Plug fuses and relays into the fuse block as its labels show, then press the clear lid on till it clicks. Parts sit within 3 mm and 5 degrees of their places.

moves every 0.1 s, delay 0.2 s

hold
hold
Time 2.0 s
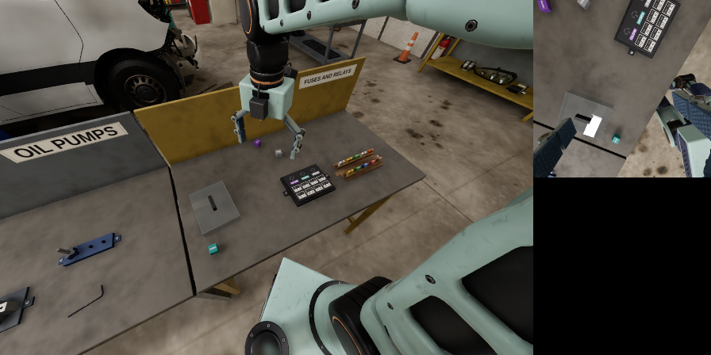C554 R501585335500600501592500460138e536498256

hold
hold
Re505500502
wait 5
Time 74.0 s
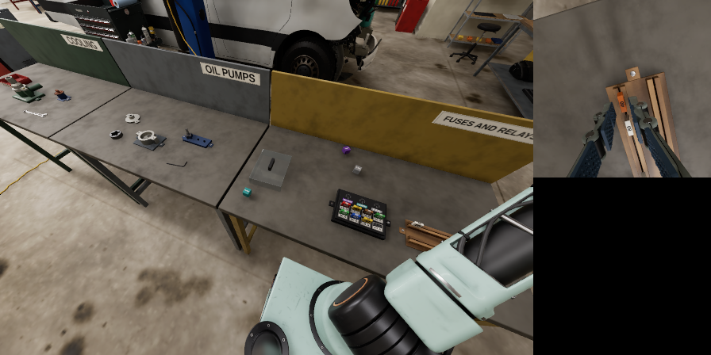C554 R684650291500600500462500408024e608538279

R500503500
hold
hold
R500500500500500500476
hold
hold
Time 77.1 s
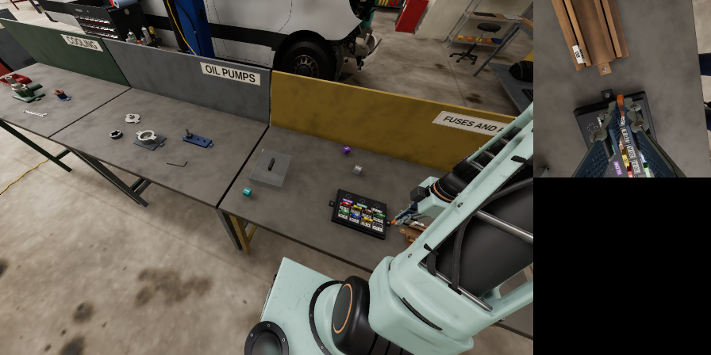C554 R614643307501600500462500408008e564507277

R495504502
hold
hold
R500502500
R499504500
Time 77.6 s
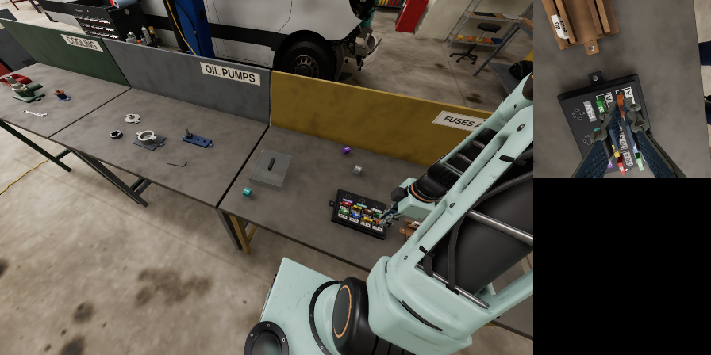C554 R606647309500600500462500408008e562507279

R499505500
R500504500
R501504500
R500505500
R500504500
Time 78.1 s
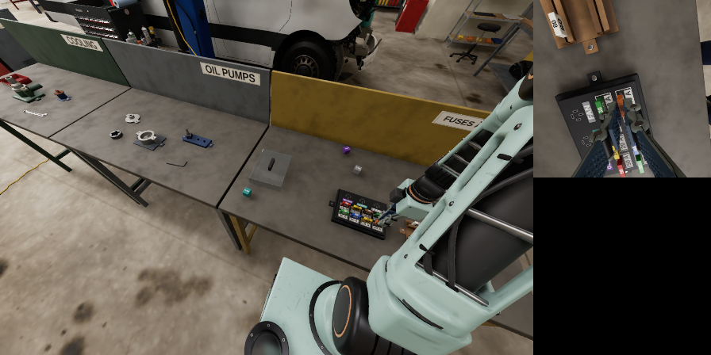C554 R605649309500600500462500408008e563508280

hold
hold
R500506500
R500509500
R500511500
R500512500
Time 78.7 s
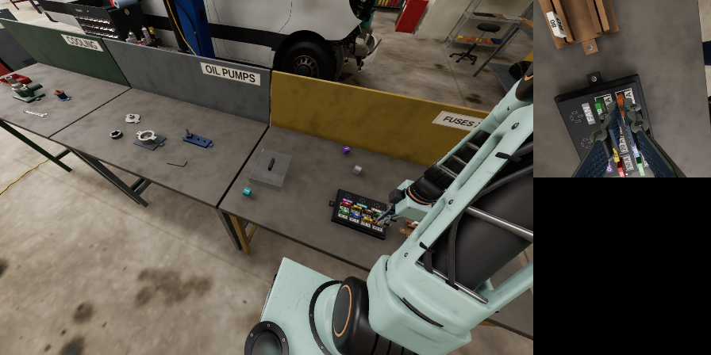C554 R606650309500600500462500408008e564508281

R500515500
R500517500
R500515500
R500512500
R500506500
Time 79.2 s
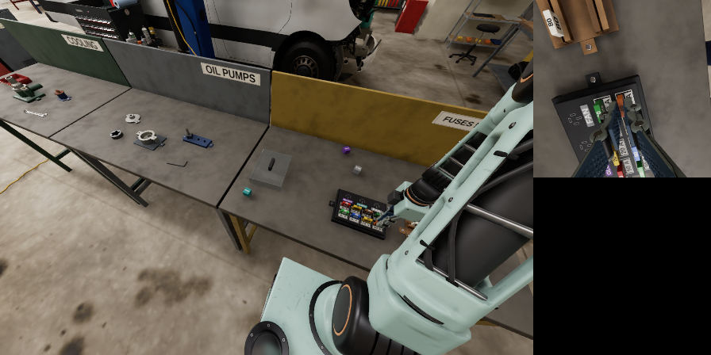C554 R606651309500600501462501408008e566509282

R500499500
R500498500
R500497500
hold
hold
R500500500
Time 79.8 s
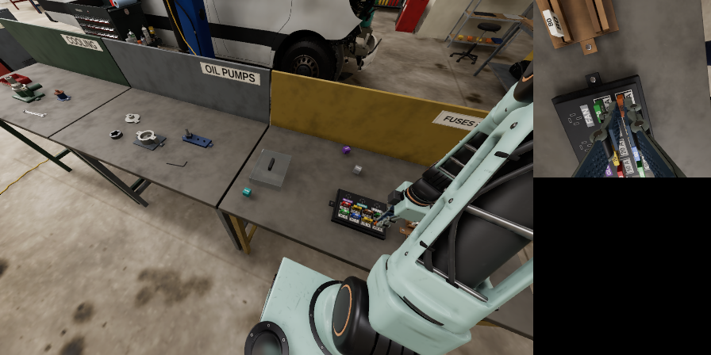C554 R605651308500600500462500408008e564509281

hold
hold
hold
R500500500500500500510
hold
hold
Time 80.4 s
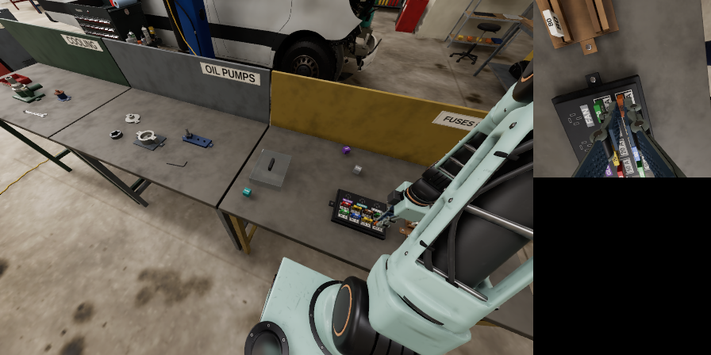C554 R606651309500600500462500408008e564509281

hold
R500496500
R500484500
R499478505500499499528
R499483514499497498500
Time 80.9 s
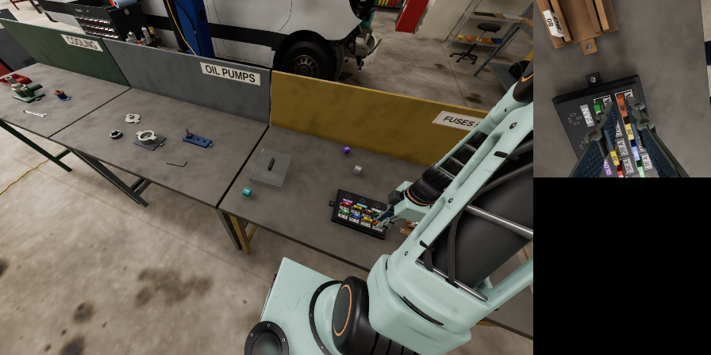C554 R605650308500600500462500408018e563507279

R499493527498495497500
R499497541498493496500
R498498550498491494500
R498499557498490493500
R498500558499490493500
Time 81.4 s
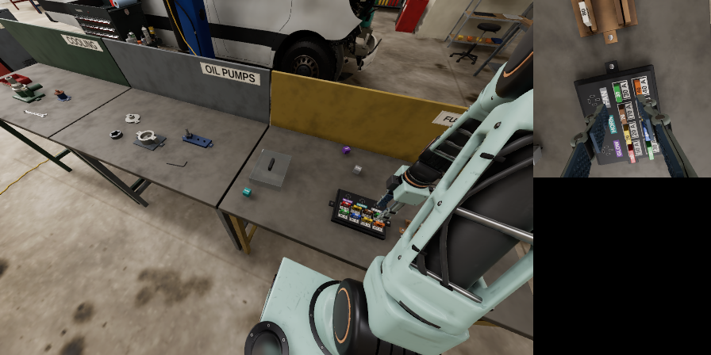C554 R605643320505600498468500405046e558508282

R498501558499490493500
R498500558499489493500
R498500559500489493500
R498501558501489493500
R498501558501489493500
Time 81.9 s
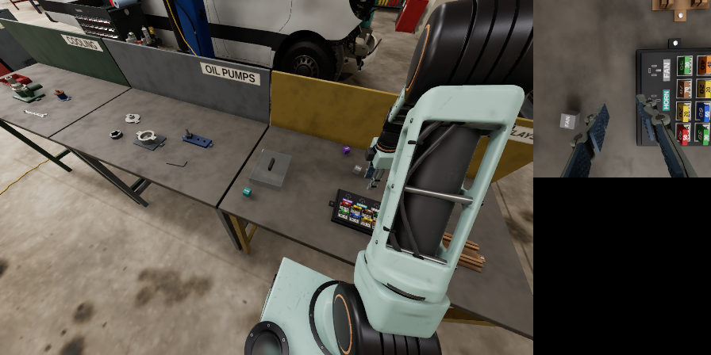C554 R604643355519598497489499401046e550521302

R498501558501490493500
R498501558501490493500
R498502558502489493500
R498505556502489493500
R498508550502491494500
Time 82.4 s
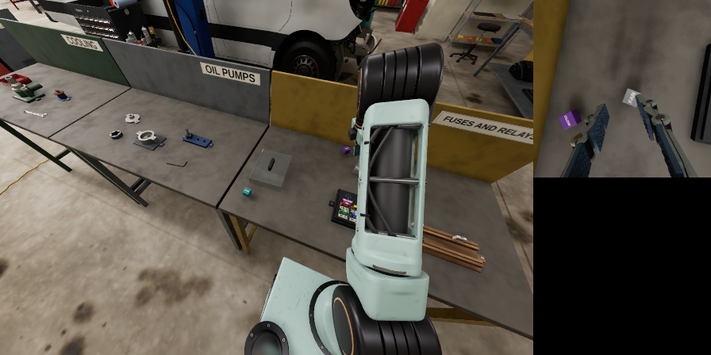C554 R603643387532595502509499400046e546538317

R499512538502493495500
R500512524502495497500
R500506511
R501501503501499499500
hold
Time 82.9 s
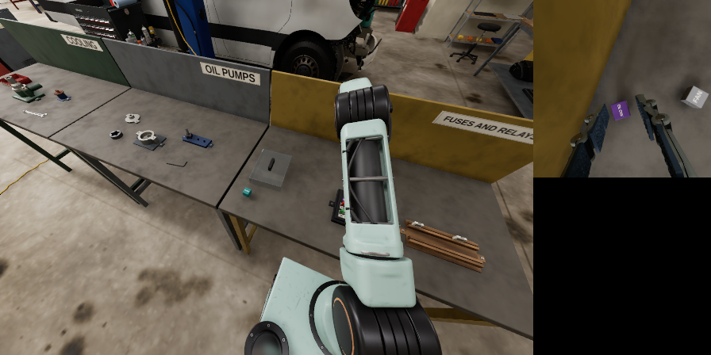C554 R602648407539592508522499402046e547553324

hold
R499506499499499505500
R498512499498497509500
R500516499499498507500
R499515500
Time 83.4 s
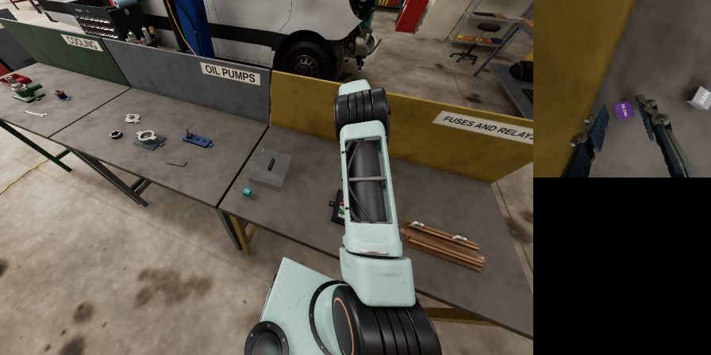C554 R601649408536593508524500403046e550554325

R498511500500500501500
R500506500
hold
R500501500
hold
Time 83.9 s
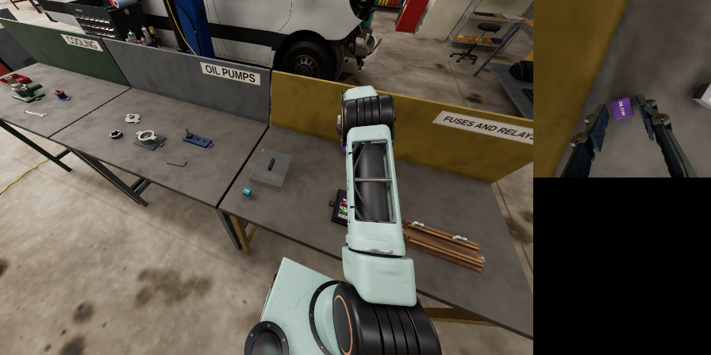C554 R601655408531595508525500403046e552557325

hold
R500500500500500500472
hold
hold
hold
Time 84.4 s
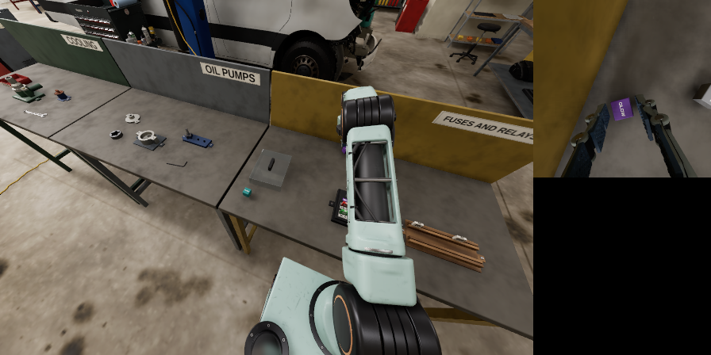C554 R601655408531595508525500403035e552557325

hold
hold
hold
hold
R500499500
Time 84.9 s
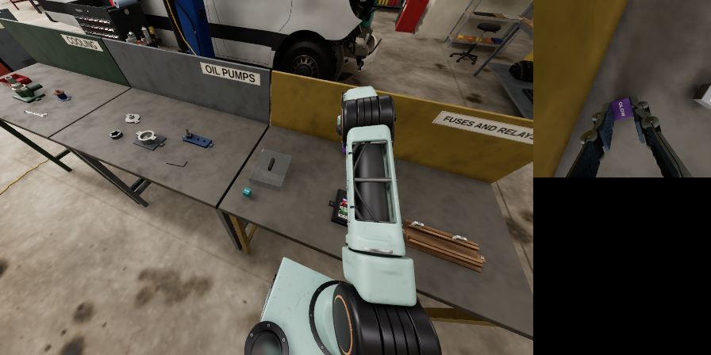C554 R601655408531595508525500403027e552557325

R500494500
R500486499500499500500
R499477493500492500500
R497472484500483500500
R495473474500473500500
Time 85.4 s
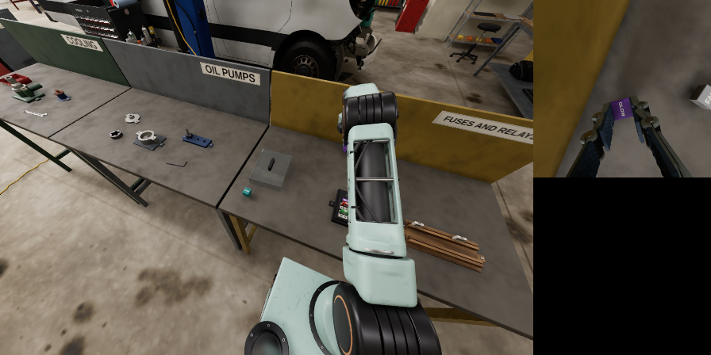C554 R601650406531595510530500404027e551551323

R493478467500466501500
R492484463499461501500
R492489460499459501500
R492494460499459501500
R492498460499458501500
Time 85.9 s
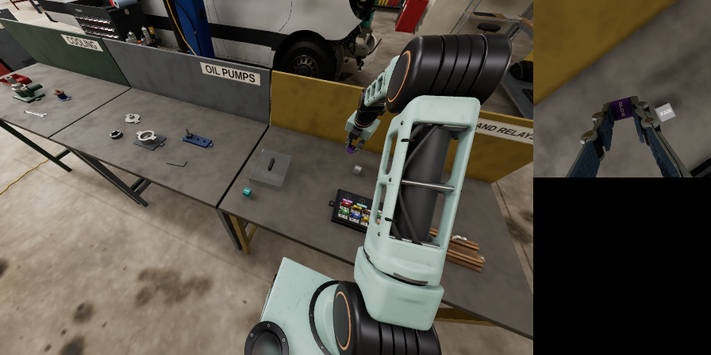C554 R597639389519594527582500443027e559523302

R492500459499457501500
R492500460499458501500
R492500459500457501500
R492500460500457502500
R492500460499458502500
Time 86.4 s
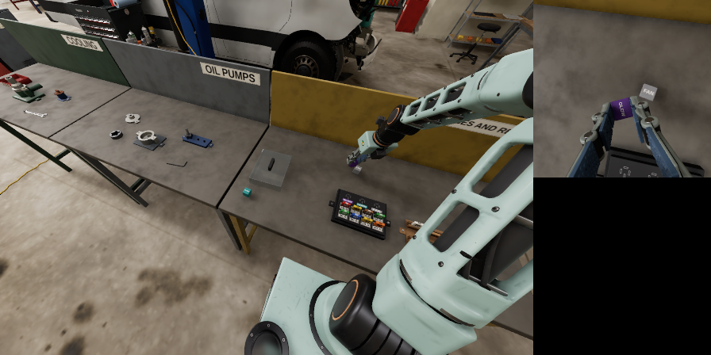C554 R593638366495594532598498519027e581514280

R492501459499458501500
R492502461500459501500
R493503463500462501500
R494504470499469501500
R496506480499478501500
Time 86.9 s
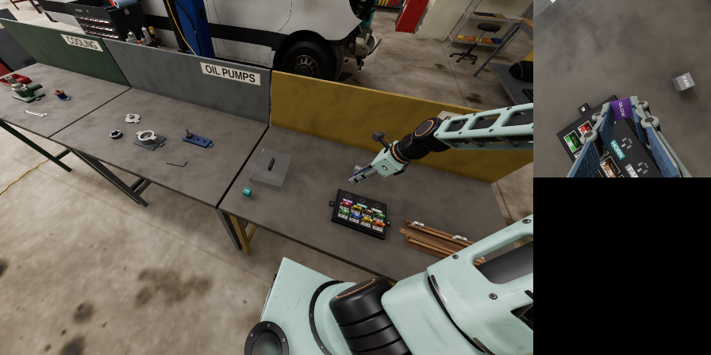C554 R589639347475595521562499579027e594516267

R498512489499489501500
R500517496500497500500
R499517500
R500512501500500500500
R500506500
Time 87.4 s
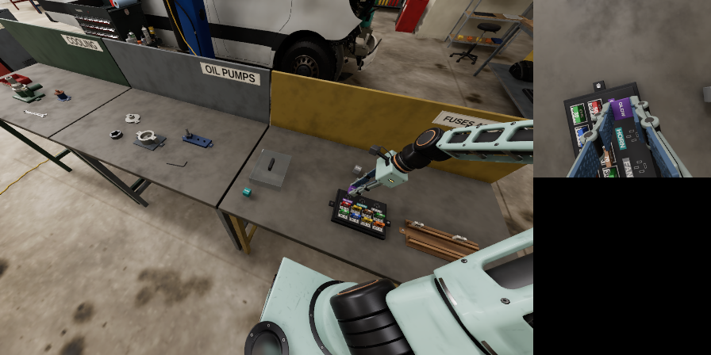C554 R587645339470595513538500592027e600521264

hold
hold
hold
R500503500
R500506500
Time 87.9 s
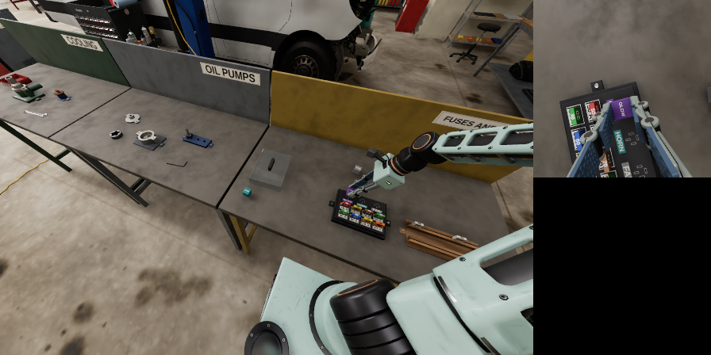C554 R587647339470595513538500592027e602523265

R500507500
R500505500
R500505500
R500507500
hold
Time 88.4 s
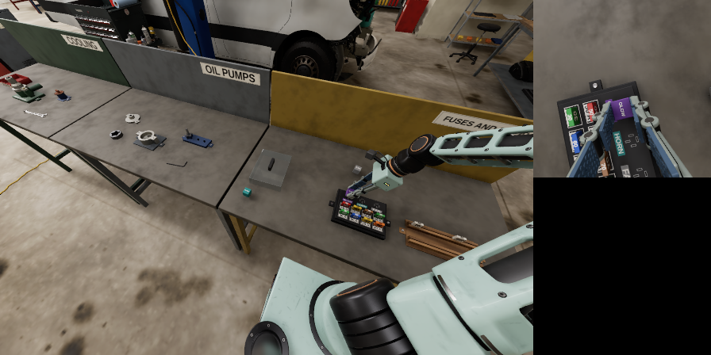C554 R588649340470595513538500592027e603524267

hold
R500502500
R500498500
R501497500
R501498499
R501501500
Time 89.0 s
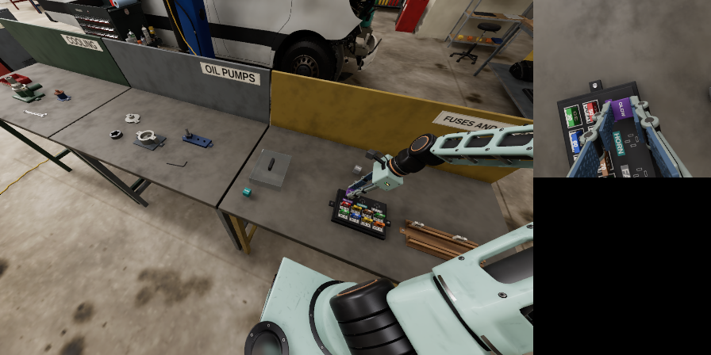C554 R588649339470595512538500592027e602523266

R500504500
R500505500
R500505500
hold
R500503500
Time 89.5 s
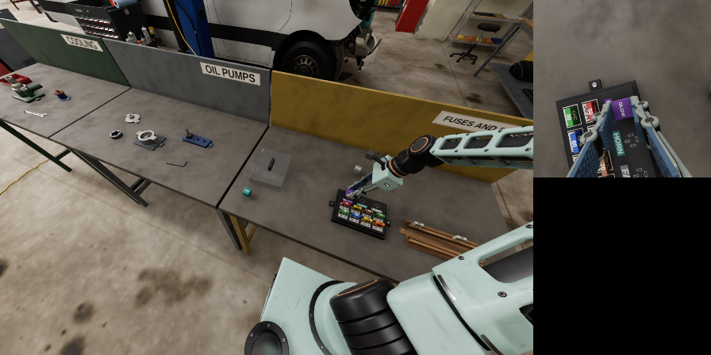C554 R588650339470595513538500592027e603524267

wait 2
R500506500
R500509500
R500510500
R500513500
R500515500
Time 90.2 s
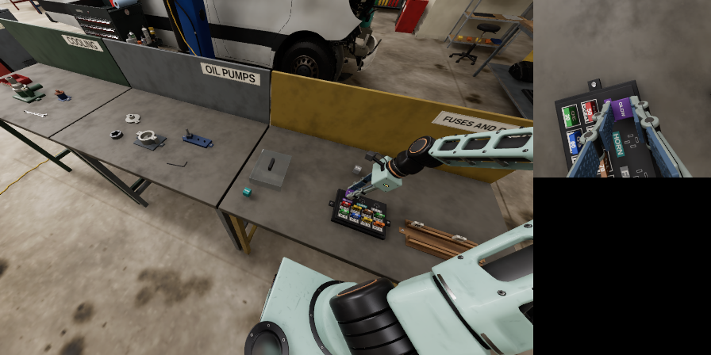C554 R588651340470594513538500592027e604525268

R500516500
hold
R500513500
R500506500
R500499500
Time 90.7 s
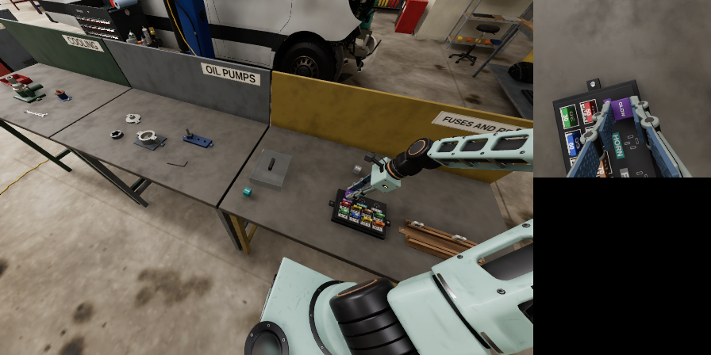C554 R588652340470594513538499592027e604526268

R500497500
hold
hold
R500500500
hold
hold
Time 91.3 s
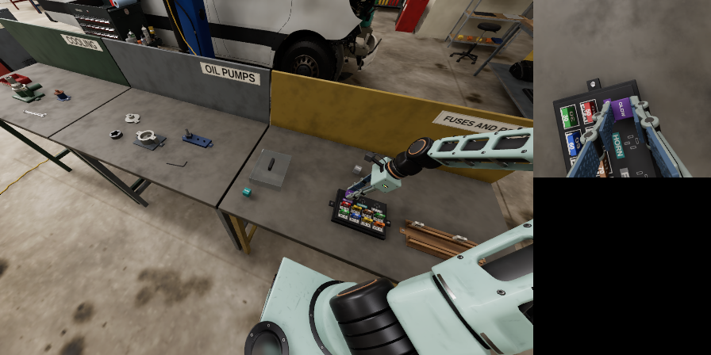C554 R588652339470595513538500592027e603525267

hold
R500500499500500500510
hold
hold
R500500500
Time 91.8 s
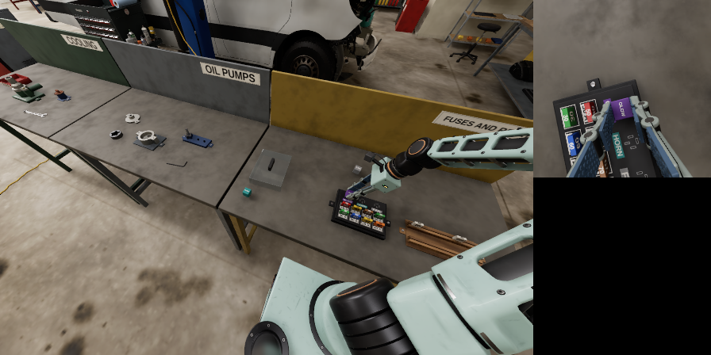C554 R588652339470595513538500592034e603525267

R500497500
R500491501
R500485501
R500482500
R496481500500500500509
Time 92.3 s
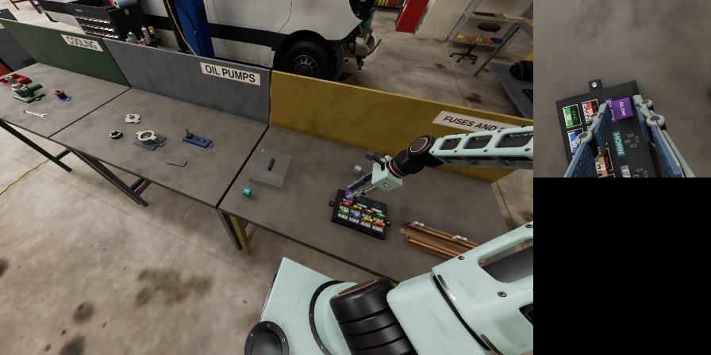C554 R588649339470595513538500592037e603524267

R484484501499500499500
R470487501498500498500
R455490503498501496500
R446493503498501495500
R440497503498500495500
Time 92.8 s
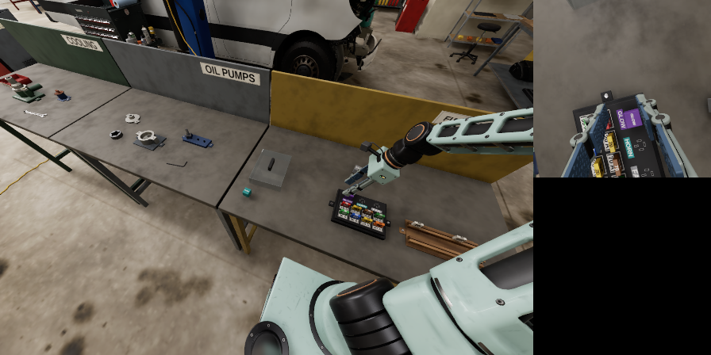C554 R575640340474596511539500592046e591515266

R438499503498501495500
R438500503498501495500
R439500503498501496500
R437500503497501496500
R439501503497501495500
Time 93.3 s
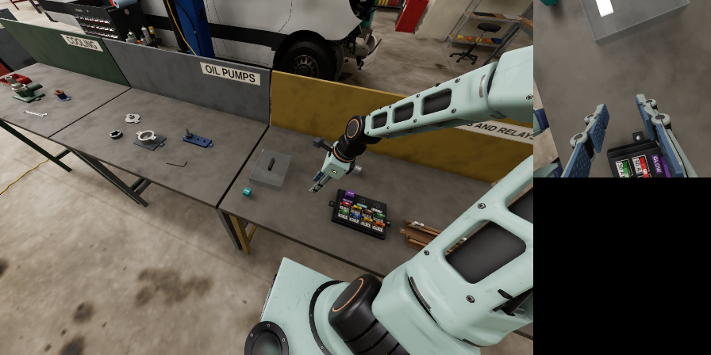C554 R545639342483598508540499592046e574509274

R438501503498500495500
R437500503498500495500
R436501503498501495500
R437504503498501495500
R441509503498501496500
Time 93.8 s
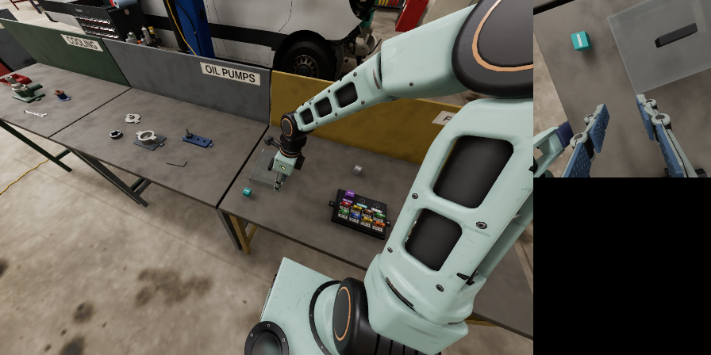C554 R507639344494600503542500591046e549510289

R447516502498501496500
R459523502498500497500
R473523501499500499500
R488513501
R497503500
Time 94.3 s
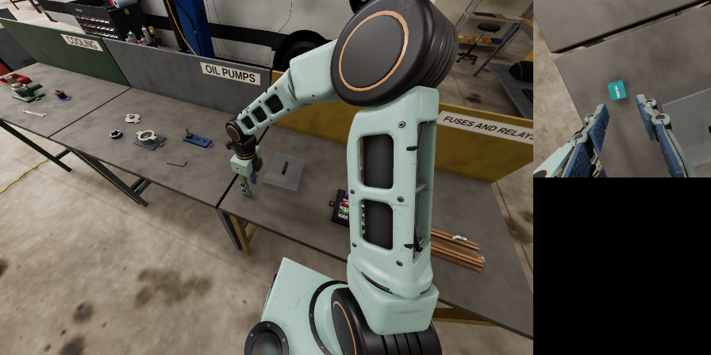C554 R482648345501600499543500590046e531521302

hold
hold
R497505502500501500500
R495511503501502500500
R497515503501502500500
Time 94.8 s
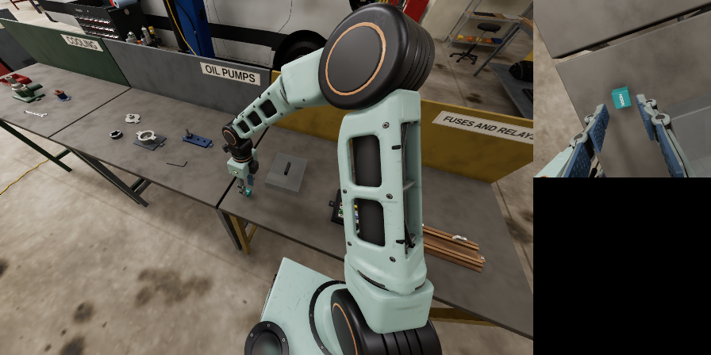C554 R480650345500600500544500590046e530522303

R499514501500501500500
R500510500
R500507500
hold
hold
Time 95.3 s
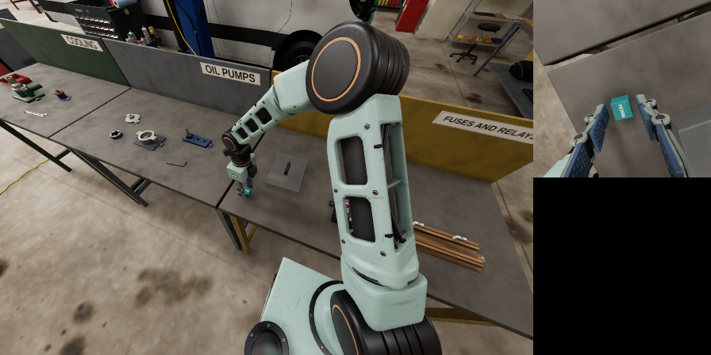C554 R480656346500600500545500589046e528525305

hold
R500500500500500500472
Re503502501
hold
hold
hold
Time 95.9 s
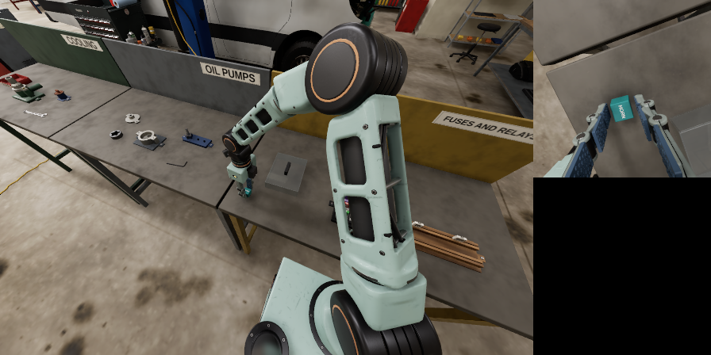C554 R480656346500600500545500589030e529526306

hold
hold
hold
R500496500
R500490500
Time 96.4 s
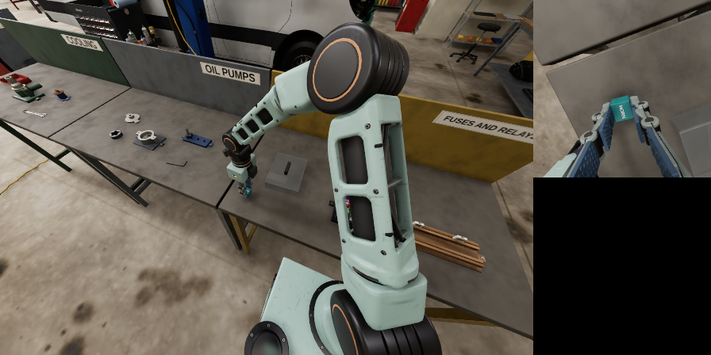C554 R480656346500600500545500589027e528526306

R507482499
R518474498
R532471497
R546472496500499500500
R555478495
